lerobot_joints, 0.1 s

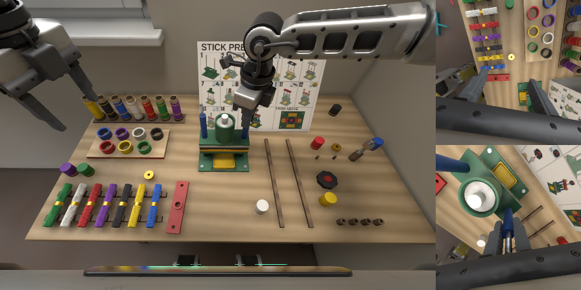R joints 95 27 -102 97 -87 79 10, 440 -80 184, 0 0 -100, 86 -51 0, 18. L joints 86 65 -66 123 -80 108 -51, 350 261 310, 0 0 -100, 94 -34 0, 69. Torso joints 434. Base. Head 0 55. Camera 112 0 536, 57 0 -82, 0 -100 0
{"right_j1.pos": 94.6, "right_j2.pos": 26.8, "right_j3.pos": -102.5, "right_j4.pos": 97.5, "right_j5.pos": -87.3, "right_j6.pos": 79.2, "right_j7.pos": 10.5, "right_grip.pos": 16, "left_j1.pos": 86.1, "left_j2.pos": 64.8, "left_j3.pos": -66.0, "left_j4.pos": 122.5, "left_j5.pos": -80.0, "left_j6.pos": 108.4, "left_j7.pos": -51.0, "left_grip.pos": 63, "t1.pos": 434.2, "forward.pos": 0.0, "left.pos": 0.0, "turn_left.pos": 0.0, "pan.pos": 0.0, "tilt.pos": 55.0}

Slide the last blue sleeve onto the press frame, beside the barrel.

{"right_j1.pos": 94.6, "right_j2.pos": 26.8, "right_j3.pos": -102.5, "right_j4.pos": 97.4, "right_j5.pos": -87.3, "right_j6.pos": 79.2, "right_j7.pos": 10.5, "right_grip.pos": 27, "left_j1.pos": 86.1, "left_j2.pos": 64.8, "left_j3.pos": -66.0, "left_j4.pos": 122.5, "left_j5.pos": -80.0, "left_j6.pos": 108.4, "left_j7.pos": -51.0, "left_grip.pos": 63, "t1.pos": 434.1, "forward.pos": 0.0, "left.pos": 0.0, "turn_left.pos": 0.0, "pan.pos": 0.0, "tilt.pos": 55.0}
